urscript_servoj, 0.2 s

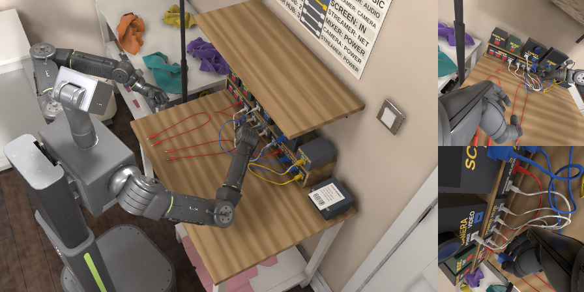R joints 42 28 -32 87 62 -61 144, 657 -100 133, 55 84 -3, 16 -14 -98, 8, tips 12 28 105, 20 49 105, 5 49 105, -8 36 47, -18 35 43. L joints 93 74 -100 128 97 -33 80, 430 123 192, -22 -86 -47, -91 1 41, 10, tips 15 -23 91, 15 -55 91, 6 -37 63, -8 -34 55, -18 -33 50. Torso joints 659. Base. Camera -246 -806 1395, 46 42 -78, 71 -70 4
servoj([0.7363, 0.4864, -0.5520, 1.5146, 1.0743, -1.0688, 2.5053]) # right
rq_move(231) # right
set_thumb([0.012, 0.028, 0.105]) # right
set_index([0.020, 0.049, 0.105]) # right
set_middle([0.005, 0.049, 0.105]) # right
set_ring([-0.008, 0.036, 0.047]) # right
set_little([-0.018, 0.035, 0.043]) # right
servoj([1.6223, 1.2982, -1.7486, 2.2420, 1.6900, -0.5681, 1.3884]) # left
rq_move(223) # left
set_thumb([0.015, -0.023, 0.091]) # left
set_index([0.015, -0.055, 0.091]) # left
set_middle([0.006, -0.037, 0.063]) # left
set_ring([-0.008, -0.034, 0.055]) # left
set_little([-0.018, -0.033, 0.050]) # left
set_torso([0.659])
set_base([0.000, 0.000, 0.0000])

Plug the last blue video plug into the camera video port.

servoj([0.7214, 0.4821, -0.4992, 1.4789, 1.0699, -1.0750, 2.6586]) # right
rq_move(255) # right
set_thumb([0.013, 0.038, 0.101]) # right
set_index([0.019, 0.045, 0.104]) # right
set_middle([0.004, 0.043, 0.103]) # right
set_little([-0.018, 0.034, 0.043]) # right
rq_move(222) # left
set_thumb([0.015, -0.022, 0.091]) # left
set_index([0.014, -0.056, 0.091]) # left
set_middle([0.006, -0.037, 0.062]) # left
set_little([-0.018, -0.033, 0.049]) # left
